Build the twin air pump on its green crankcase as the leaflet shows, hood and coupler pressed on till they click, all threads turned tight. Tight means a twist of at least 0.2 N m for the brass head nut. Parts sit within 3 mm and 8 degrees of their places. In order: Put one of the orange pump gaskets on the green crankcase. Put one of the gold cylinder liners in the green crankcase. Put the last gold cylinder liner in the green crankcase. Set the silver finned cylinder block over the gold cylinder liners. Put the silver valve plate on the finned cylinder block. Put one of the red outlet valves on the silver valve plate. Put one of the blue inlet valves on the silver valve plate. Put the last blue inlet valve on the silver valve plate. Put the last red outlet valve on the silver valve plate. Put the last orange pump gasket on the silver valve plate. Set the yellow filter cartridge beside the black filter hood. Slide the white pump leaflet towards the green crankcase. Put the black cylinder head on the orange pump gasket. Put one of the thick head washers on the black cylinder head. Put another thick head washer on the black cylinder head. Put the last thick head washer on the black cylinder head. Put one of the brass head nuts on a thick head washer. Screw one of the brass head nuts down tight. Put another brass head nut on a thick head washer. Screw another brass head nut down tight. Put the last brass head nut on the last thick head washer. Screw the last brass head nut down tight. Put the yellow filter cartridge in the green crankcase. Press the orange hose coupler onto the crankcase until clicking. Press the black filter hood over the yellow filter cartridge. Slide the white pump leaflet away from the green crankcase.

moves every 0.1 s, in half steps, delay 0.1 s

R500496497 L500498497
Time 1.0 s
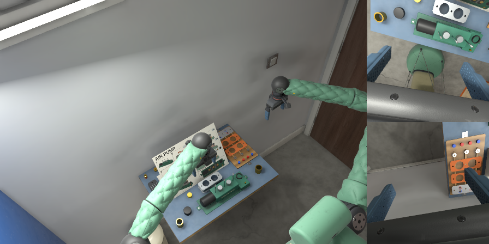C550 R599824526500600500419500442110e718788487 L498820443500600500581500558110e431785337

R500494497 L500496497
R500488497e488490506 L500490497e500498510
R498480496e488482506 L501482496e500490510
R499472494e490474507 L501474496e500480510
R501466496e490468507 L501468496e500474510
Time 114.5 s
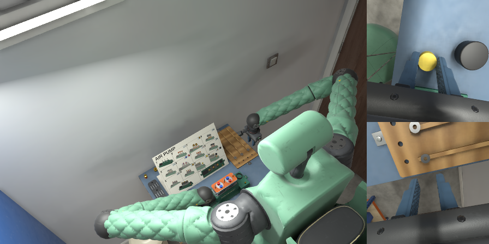C550 R572892526500600500447500585027e681773529 L482905415476596485447500585028e396799368

hold
hold
hold
L499488497
L497474498501500498500
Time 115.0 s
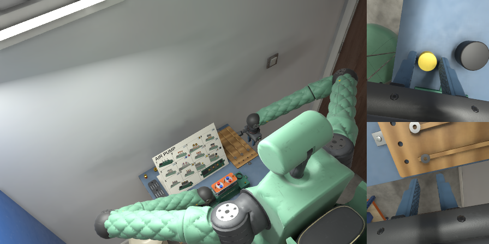C550 R572892526500600500447500585027e681773529 L482905415476596485447500585037e396799368

L491460499503500495500
L481454499502498489500
L460462502503494481500
L443474505506492473500
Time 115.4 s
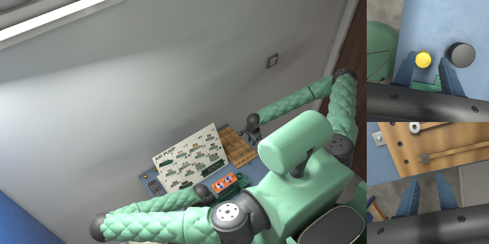C550 R572892526500600500447500585027e681773529 L478897416484598486445503584037e392791358

L433478506507492468500e476438399
L430480508507492464500e484440402
L427478511507490464500
L429478515507490464500
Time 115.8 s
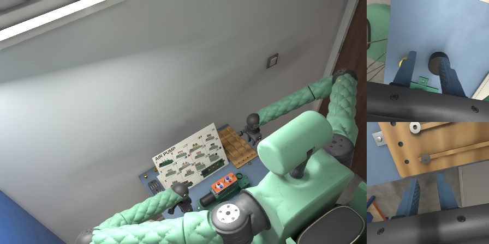C550 R572891526500600500447500585027e682773529 L465893417506599490442511581037e389781341

L435476521508490462500
L441476528508490462500
L444476533507490464500
L449476540507490464500
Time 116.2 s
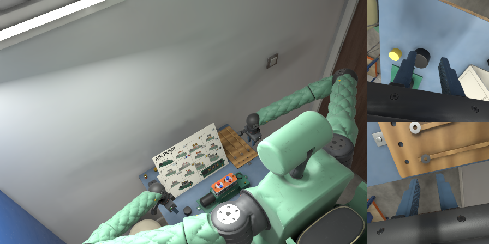C550 R572891526500600500447500585027e681773529 L452889422533594497441523578037e388774325

L456474548509492465500
L459472554509490465500
L464472560507490464500e498516528
Re488498507 L468472565508490462500e498520542
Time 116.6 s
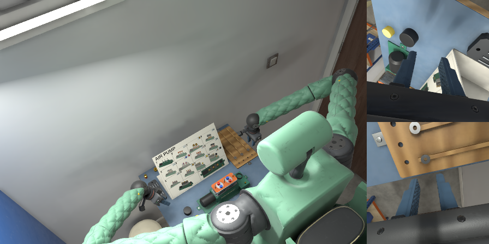C550 R572892526500600500447500585027e681773529 L441884433556583506443533575037e389774322

L473470573508490462500
L474470574507490464500
L476472571508492467500
L478474565508492470500
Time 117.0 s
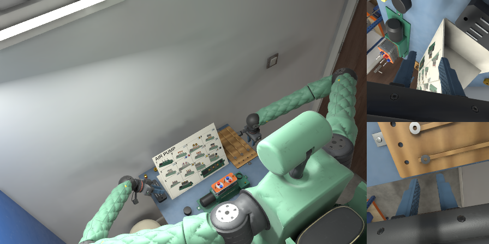C550 R572892526500600500447500585027e681772529 L435878448575565514448544573037e389778329

L481478553505492475500
L485482540503494481500
L493488522502496489500
L500492507502498497500
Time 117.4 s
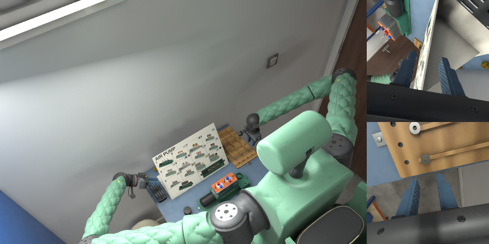C550 R572892526500600500447500585027e681772529 L431875459584551520453550573037e390785336

hold
hold
hold
hold
hold
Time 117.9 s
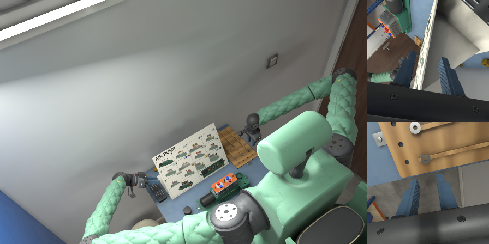C550 R572891526500600500447500585027e681772529 L431874459584550521453549573037e390785336

L503498499
hold
L504498498
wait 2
L512504501
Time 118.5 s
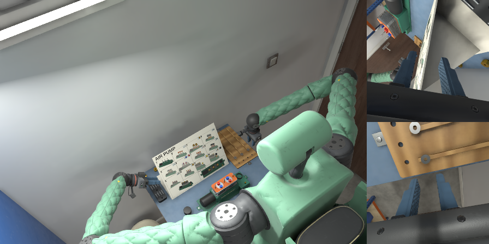C550 R572892526500600500447500585027e681772529 L431874459584550521453549573037e390785336

L524510504
L530512506
L527510506e502510530
L525512505
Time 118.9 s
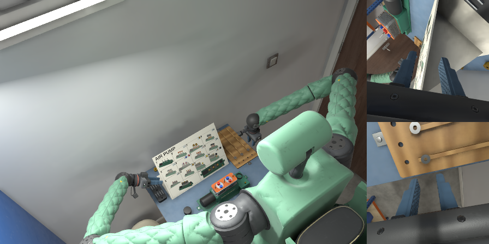C550 R572892526500600500447500585027e681772529 L434876460584550521453549573037e390787337

L525512505
L527512503
L524510504
L516504501
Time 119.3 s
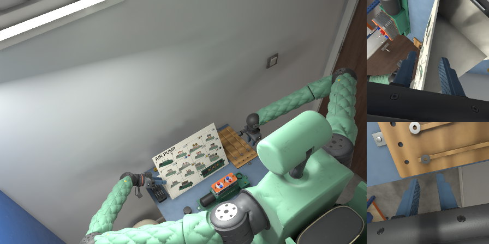C550 R572892526500600500447500585027e681772529 L440880461584550521453549573037e390788340

L507500500
hold
L501496498500500500497
L501496498
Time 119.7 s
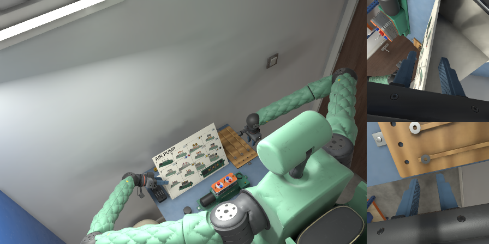C550 R572892526500600500447500585027e681772529 L442881462584550521453549573037e390789341

L501496498500500500497
hold
L503498499500500500497
hold
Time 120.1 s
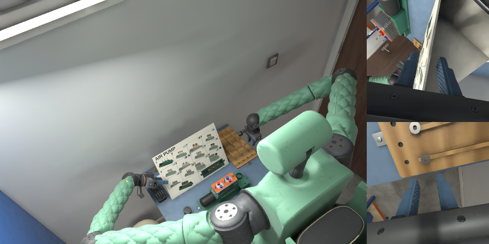C550 R572892526500600500447500585027e681772529 L441881462584550521453550573031e390789341

L501498498500500500497
L501496498
L501496498500500500497
hold
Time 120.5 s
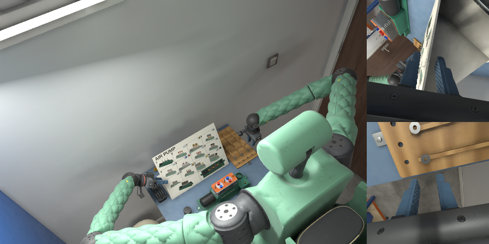C550 R572892526500600500447500585027e681772529 L441881462584550521453550573025e390789341

L501498498500500500497
hold
L501498498500500500497
hold
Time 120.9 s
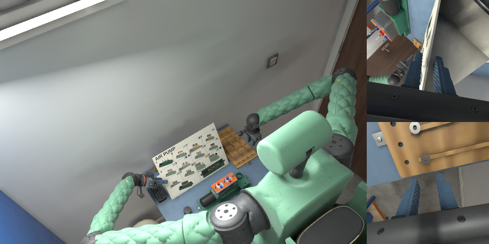C550 R572892526500600500447500585027e681772529 L441881462584550520453550573019e390789341

L503496499500500500497
hold
L501496498502500501497
hold
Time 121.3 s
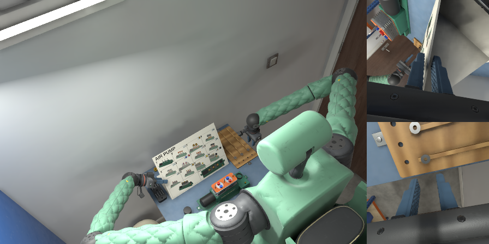C550 R572892526500600500447500585027e681772529 L442881462584550520453550573013e390789341

L501498498500500500497
hold
L503498499500500500497
hold
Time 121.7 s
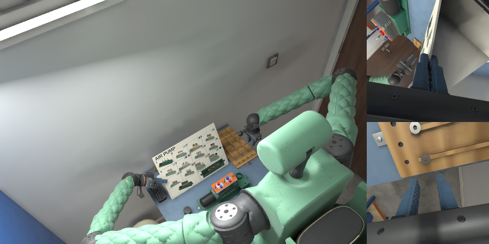C550 R572891526500600500447500585027e681772529 L441880462584550520453550573003e390789341

hold
L507498490500500500507
L512498482
L517498475
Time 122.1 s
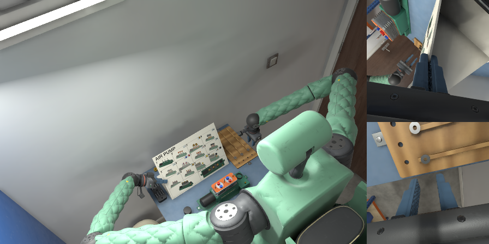C550 R572892526500600500447500585027e681772529 L442880460584549521453550573003e390789339

L517498475
L515498474
L516498477
L515498478
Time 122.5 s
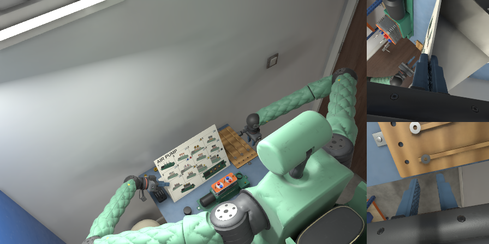C550 R572891526500600500447500585027e681772529 L445881456584550521452550572003e390788336

L515498478
L516498477
L516498477
L516498477e499498497
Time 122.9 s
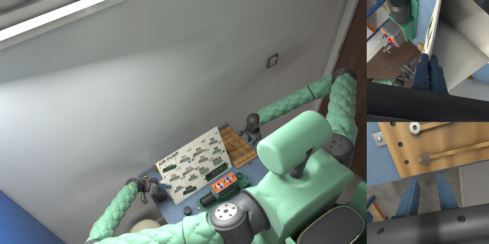C550 R572892526500600500447500585027e681772529 L448881452584550521452550572003e390788333

L516498477e499498497
L516498477e500500500
L515496478e501504498
L509496487
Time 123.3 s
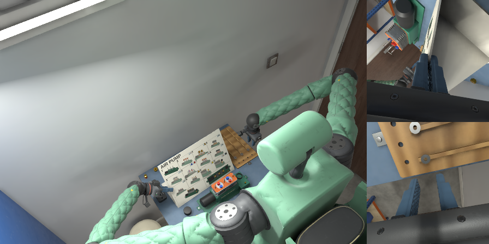C550 R572891526500600500447500585027e681772529 L451881448584550521452550573003e390786330

hold
hold
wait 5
L503496499503500499532
hold
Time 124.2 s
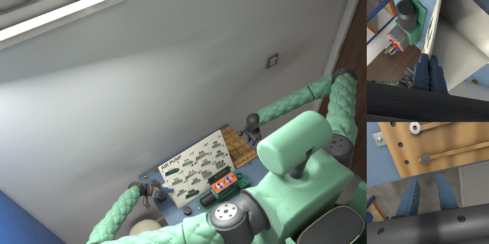C550 R572892526500600500447500585027e681772529 L451881447584550520453550573003e390786329

hold
hold
hold
L501496498500500500500
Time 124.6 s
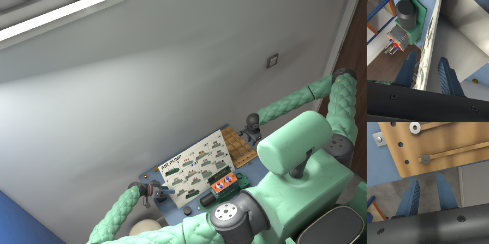C550 R572891526500600500447500585027e681772529 L451880447584550521453549573035e390786328

L495492497
L483486493
L472480491
L468478490
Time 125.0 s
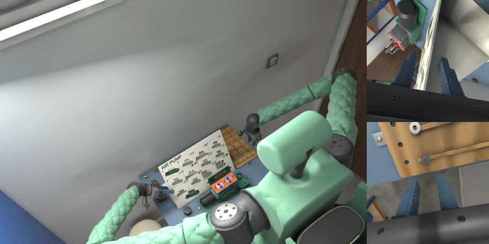C550 R572892526500600500447500585027e681772529 L449879446584550521453549573035e390785327

L465476491
L468478490
L476470493
L488456497499498502500
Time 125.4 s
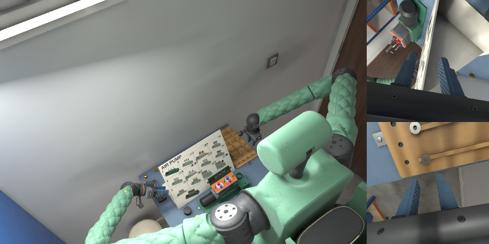C550 R572891526500600500447500585027e681772529 L442875445584550521453549573035e390782324

L494438506492490509505
L492424512485478519500e494452484
L489424517480468525509e494444484
L484434520474460531500e494444491
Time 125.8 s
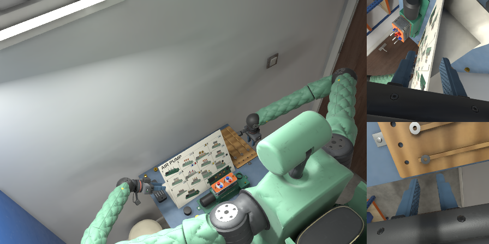C550 R572892526500600500447500585027e681772529 L439864446579557524444550566040e390775319

L482444524472456534506
L479452524472454534500
L477456520471454536506
L477456520471454536500
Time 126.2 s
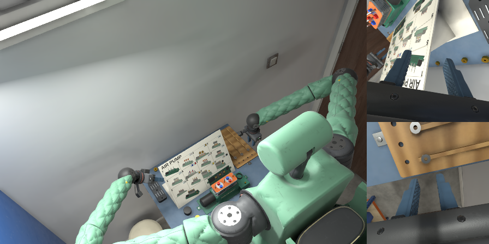C550 R572891526500600500447500585027e681772529 L435852450554578532417543536052e389764315

L477456520469454535505
L477458520467452531500
L476464522463454526500
L473468525461454519500e488472603
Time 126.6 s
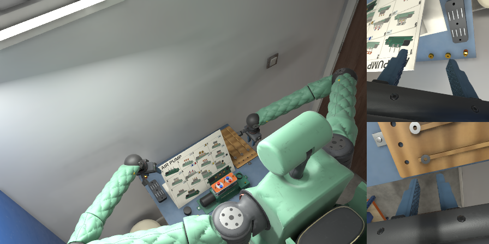C550 R572892526500600500447500585027e681772529 L430843455524594525403525498063e387757322

L474476528458454515500e492472613
Re489500505 L474484528456452509500e497476619
L479510524461458505500
L486548517472470503500
